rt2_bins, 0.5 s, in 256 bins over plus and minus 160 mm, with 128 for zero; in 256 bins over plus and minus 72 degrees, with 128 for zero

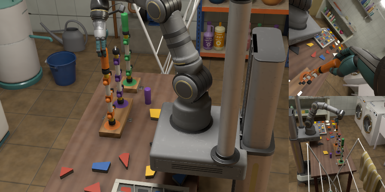R 392 -128 370, 0 0 -100, -8 100 0, 21, tips 12 23 104, 20 57 105, 5 57 105. Base. Camera -20 1079 1069, 18 -79 -58, -98 -19 -4

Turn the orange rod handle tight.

0 127 128 128 128 128 29 237 128 128 128 128 127 128 128 127 128 128 128 128
